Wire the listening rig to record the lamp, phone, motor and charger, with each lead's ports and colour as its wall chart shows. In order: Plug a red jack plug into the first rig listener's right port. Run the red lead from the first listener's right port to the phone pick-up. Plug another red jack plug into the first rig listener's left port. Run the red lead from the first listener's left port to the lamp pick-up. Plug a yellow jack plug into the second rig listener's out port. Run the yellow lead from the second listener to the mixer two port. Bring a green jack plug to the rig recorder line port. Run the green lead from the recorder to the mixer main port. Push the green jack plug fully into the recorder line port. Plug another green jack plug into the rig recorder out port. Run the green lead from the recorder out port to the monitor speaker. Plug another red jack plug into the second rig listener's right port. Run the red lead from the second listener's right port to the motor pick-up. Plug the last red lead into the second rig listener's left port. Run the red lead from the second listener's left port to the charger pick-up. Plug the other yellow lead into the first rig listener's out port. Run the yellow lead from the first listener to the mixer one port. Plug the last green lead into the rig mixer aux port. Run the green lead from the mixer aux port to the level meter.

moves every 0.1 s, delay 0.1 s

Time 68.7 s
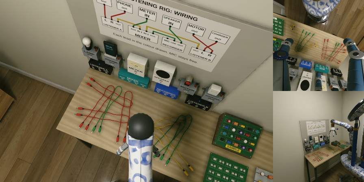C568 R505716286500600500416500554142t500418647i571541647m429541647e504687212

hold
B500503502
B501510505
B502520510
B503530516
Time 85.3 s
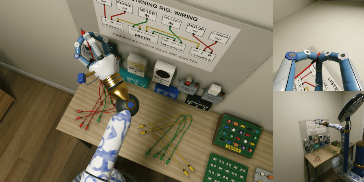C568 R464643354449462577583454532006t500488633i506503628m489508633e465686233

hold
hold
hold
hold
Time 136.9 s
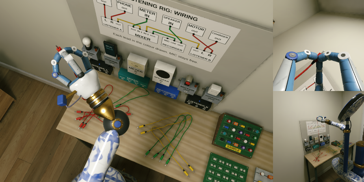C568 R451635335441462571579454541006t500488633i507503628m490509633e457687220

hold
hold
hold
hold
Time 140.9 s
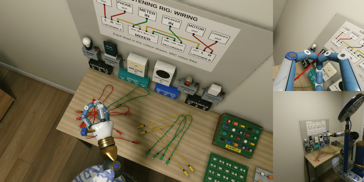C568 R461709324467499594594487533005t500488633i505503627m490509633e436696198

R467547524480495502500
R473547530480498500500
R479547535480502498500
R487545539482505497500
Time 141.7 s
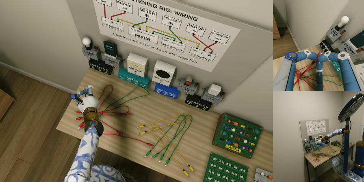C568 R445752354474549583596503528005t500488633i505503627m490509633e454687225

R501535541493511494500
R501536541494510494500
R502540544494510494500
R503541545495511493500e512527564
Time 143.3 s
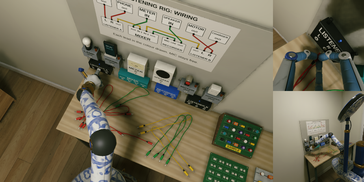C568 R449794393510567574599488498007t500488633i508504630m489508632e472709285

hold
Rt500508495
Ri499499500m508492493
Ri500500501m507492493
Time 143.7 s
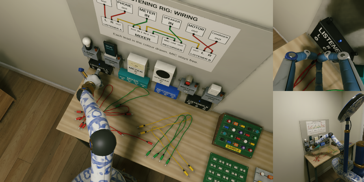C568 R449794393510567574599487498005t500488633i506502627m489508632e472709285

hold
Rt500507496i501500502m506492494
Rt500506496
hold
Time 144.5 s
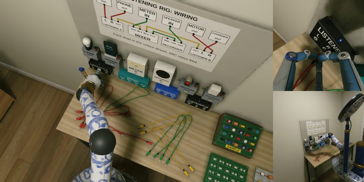C568 R449795394512567573599488494006t500488633i507503628m489508632e472709285

R501501504i500500501m505493495
R501499503t500506496
R502499503i499499500
R502499503
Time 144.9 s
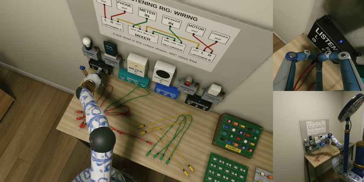C568 R450796396514567573599490491006t500488633i507503628m489508633e471711287

R502498503501500499500
R502497501506502497500
R501496499512504495500
R500496499510503496500
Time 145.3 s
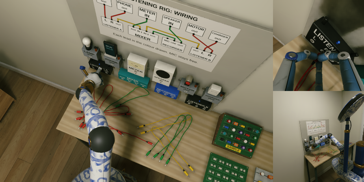C568 R451795397517562576598487488006t500488633i506502629m489508633e470711288

Rt500504497i501502501m504494496
Ri502503502m503495497
Ri501502501m504495496
Rm503495497
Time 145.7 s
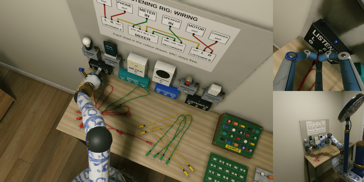C568 R451794396520557580598486486007t500487633i507504630m489508633e468711287

R501498502500501499500m504495497
R502497503499502499500m504495496
R502497503t500506496i498499499m506494495
R502498503t500507496i497498498m507493494
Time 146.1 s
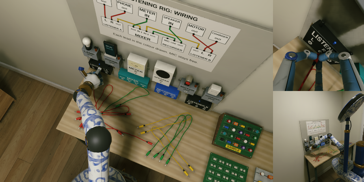C568 R451793397522558579598485484008t500487633i507504630m488508633e468711288

R502500503t500508495i496498497m509492493
R501502503500500499500t500509494i496498496m510492492
Ri496498497m511491492
R502500502t500510493i496497497m512491490
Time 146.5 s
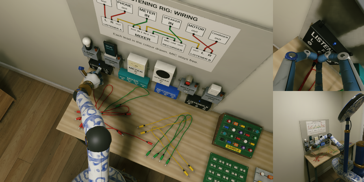C568 R451794398522558579597484484005t500488633i505503627m488508632e467711288

Rm512491491
R502500502
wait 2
R501501502
R500503501500499499500
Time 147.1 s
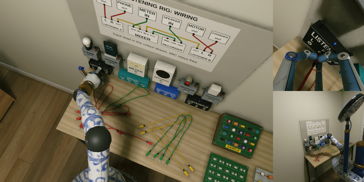C568 R451794398522558579597484484005t500488633i505503628m488508632e467711288

R500504502
R501503504i497497498
R501501504
R500500503
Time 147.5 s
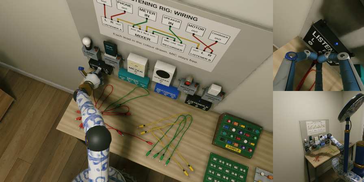C568 R451794398522557579597483485005t500488633i504503627m489508632e467712289

R500498501i498498500m512492490
R502497500
R503499500
R503500500
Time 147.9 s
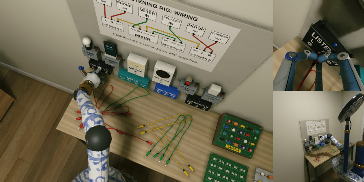C568 R451794398522557579597483485005t500488633i505503627m489508633e467712289

R502501501t500509494i499498500
R501501502
Ri500498501m511493491
hold
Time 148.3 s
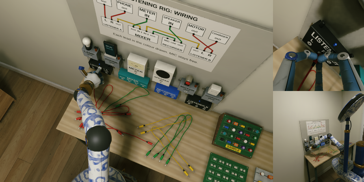C568 R451794398522557579597483485005t500488633i505503627m489508633e468712289

hold
R501501501506502496500t500504497i500499500m506496496
R500502500513503493500t500499500i499500500m500499500
R499502499515503490500i500501500m499500500
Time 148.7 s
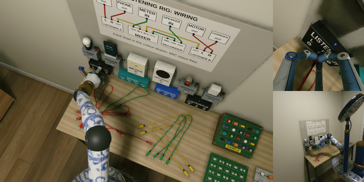C568 R451794398525551582596480483005t500488633i505503627m489509633e466713290

R499501499514503488500t500498500i501501500m498501500
R499501499514503486500t500498500i503501500m497501500
R498502499513503484500t500497500i503502500m497501500
R498503498511501483500t500497500i503502500
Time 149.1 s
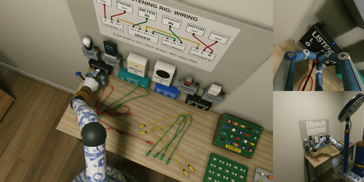C568 R452794398535531589592469475009t500485633i506504627m487509633e461717294

R498504497509498483500i503502501
R499504497506497487500i505502503
R499503498504498492500i505503504m500499500
Ri505502504
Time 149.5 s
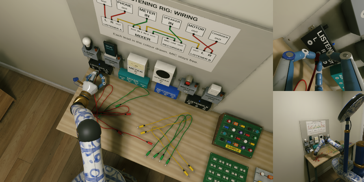C568 R451794398538510592583452471015t500483633i509506628m485510633e456724298

R500501500501500499500m500499500
Ri502501502
Ri501501501
hold
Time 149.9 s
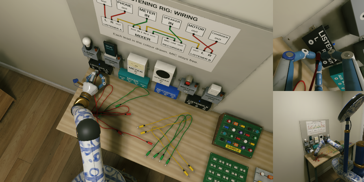C568 R451795398537507593582450471018t500482633i514508632m485509633e455725299

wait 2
R501500499
hold
R501500500
hold
R500500500
R501500500
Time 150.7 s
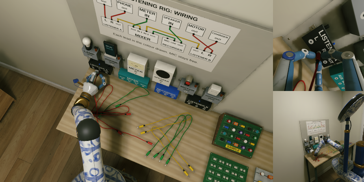C568 R451795397537507593582450471019t500482633i514508633m485509633e455725299

R502501502
R503501502t500506500i496497500m504497500
hold
Ri495497500m504497500
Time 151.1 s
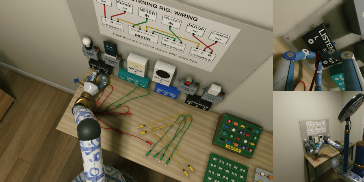C568 R452795398537507593582450471014t500485633i513507633m487508633e455726299

Rt500502498i496498497m504498497
Rt500509492i488493489m512493490
Rt500515488i481489482m518490483
R501500502i481489482
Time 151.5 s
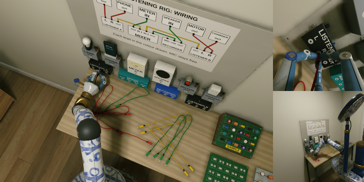C568 R452795398537507593582450471007t500488632i511506632m491505630e455726299

R502500505t500516488i479488480m517490484
R504500508m517489484
R506500511
R506500511
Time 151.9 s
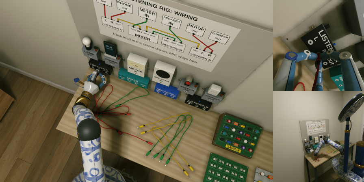C568 R452795399537507593582450471007t500488631i511506631m492505630e455726299

hold
R503500504m518489483
R501500500
R501500498
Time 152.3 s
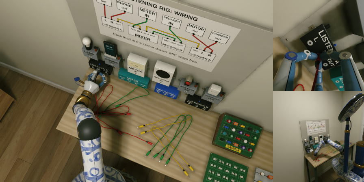C568 R452795400537507593582450471007t500488631i511506631m492505630e456726300

hold
R501500499
hold
hold
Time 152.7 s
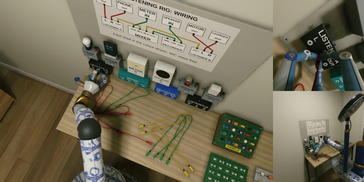C568 R452795400537507593582450471007t500488632i511506632m492505630e456726300

Rt500511492i484491487m513492489
Rt500503498i495497497m504497497
Rt500499500i501500500m499500500
Rt500498500i501501500m499501500
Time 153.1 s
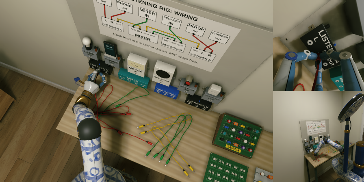C568 R452795400537507593582450471007t500488632i511506632m492505630e456726300

Rt500498500i501501500m498501500
Rt500498500i502502500m498501500
Rt500497500i503502500m497502500
Rt500497499
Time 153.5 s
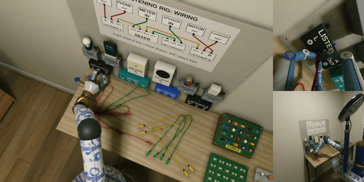C568 R453795400537507592582450471014t500484632i514507632m489507631e456726299

Rt500498500m497502501
Ri501501500m497501501
Rm497501501
Rm498501501
Rm498501501
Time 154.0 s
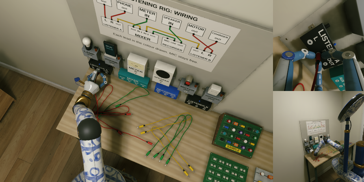C568 R453795400537507593582450471019t500482632i516509632m485509632e456726299

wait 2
R498500495t500499500i501501500
R496499489t500498500i502501500m498501500
R494496484
R492493481t500498500i502501500
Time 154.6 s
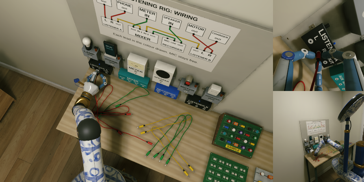C568 R452795397537507593582450471022t500481632i516509632m484509632e455725299

R490490478
R490491475
R492495470499501502500
R497499466498502505500
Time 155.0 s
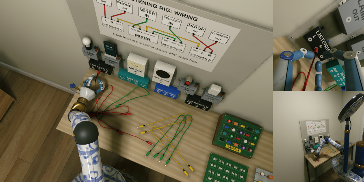C568 R448791388537507593582450471025t500479632i518510632m482510632e454719294

R509502461497506512500
R523505458496511519500
R530505461498515523500
R531506467500518524500
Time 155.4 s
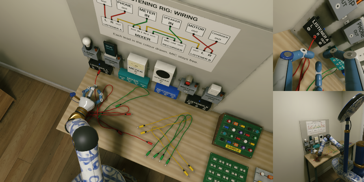C568 R451792371542518589587464466025t500479632i518510632m482510632e456711287

R530506472502520523500
R529505475504520523500
R527504477506521523500
R526504478507522522500
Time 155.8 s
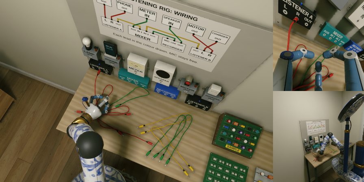C568 R465795357556532576581496442025t500479632i518510632m482510632e462705281

R524505479507522521500
R524504480508523520500
R523503481509523519500
R522503482509523518500
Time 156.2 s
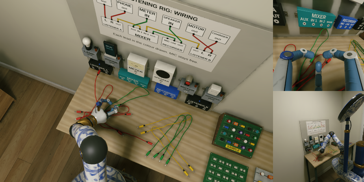C568 R476797347567543561555527421026t500479632i518510632m482510632e466702277

R521504483509523518500e511496493
R520503483510524517500e511496493
R521503483511524515500
R520503483511524514500
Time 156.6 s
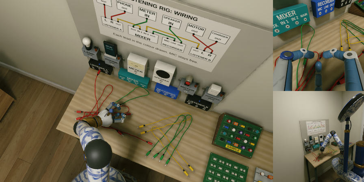C568 R485799338572554544515550415026t500479632i518510632m482510632e470699273

R520503483511525514500
R520503484511526513500
R520503484511526512500
R520503484511525511500
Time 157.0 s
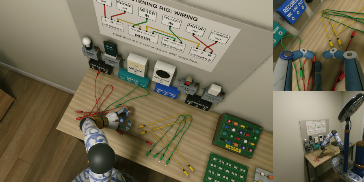C568 R494801330573563526472563428026t500479632i518510632m482510632e473698269

R521503483511526510500
R521503483510526510500
R521503483510527509500
R522503482511527508500
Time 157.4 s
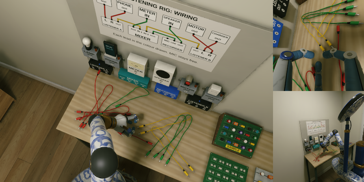C568 R503803322570571509438566457026t500479632i518510632m482510632e476696266

R523504482510527507500
R524506480509528506500
R523508481509528505500
R523510481508527505500
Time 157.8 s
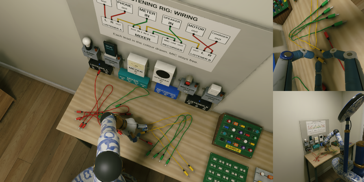C568 R513805313562578493422562498026t500479632i518510632m482510632e480696263

R519514485504523505500e518507504
R513517490501517504500
R507511495500509501500
hold
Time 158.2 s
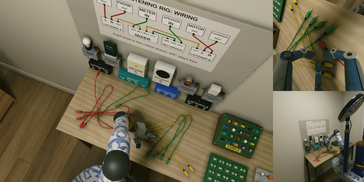C568 R520811307552583479423556530026t500479632i518510632m482510632e486698265

R500500500500500500500
hold
R501500499
R504502491
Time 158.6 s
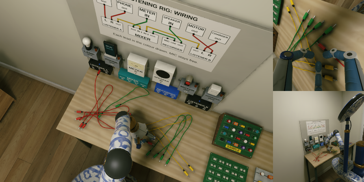C568 R521812306552583478424556532026t500479632i518510632m482510632e487699266

R508505485501501500500
R508509485
R505511490500500501500
R502512495
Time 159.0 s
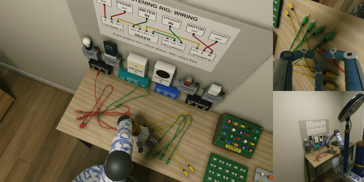C568 R523814301551583478424556533026t500479632i518510632m482510632e487698264

R501510498
R500506500
hold
hold
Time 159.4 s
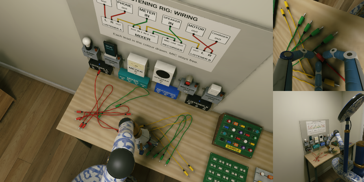C568 R524818300551583478424555533026t500479632i518510632m482510632e489700266

hold
R500504501t500505500i495498500m504498500
R501507501i491495500
R501505501t500505500i496498500
Rt500504500i496499500m504498500
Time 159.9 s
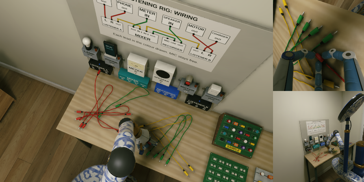C568 R524820300551583478424555533018t500483632i515507632m485509632e490701267

Rt500503500i497500500
Rt500503501m504499501
Rt500501499i498500499m502500499
Rt500502498i496499497m504498497
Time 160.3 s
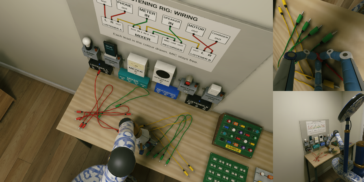C568 R524820300551583478423555533011t500486633i512505633m488507633e490701267

R500501500
R500495500t500503499i494498497m504498497
R500488501m505498497
R498482503500498499500t500502500i493498497m506498497
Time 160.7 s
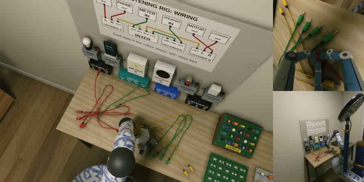C568 R524819300551583478423555533009t500488631i512505632m488506632e489701267

R494478507500495499500t500502499i492498495m507498496
R487476515500491498500t500502499i492497494m508497495
R481474523501488498500t500502499i491497494m509497494
R475473532501483498500t500502499i490497493m510496494
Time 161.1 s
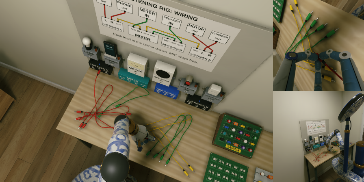C568 R520809306554582484422557525008t500490630i512504632m488506632e485697262

R470473538501479497500i489497492m511496493
R468474541501476496500t500503499i488496491
R468475541502474496500i487496491m512496492
R467476540502472496500t500503499i486496490m513495491
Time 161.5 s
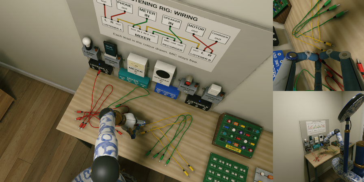C568 R507797323560580504420560499007t500490630i512504632m488506632e477694260

R467476540502471496500i486496489m514495490
R468476540502471496500t500503499i485495488m514495489
R469475541502470496500t500503499i484495488m515494489e497498494
R469475541502470496500i484495487m516494488e500499496
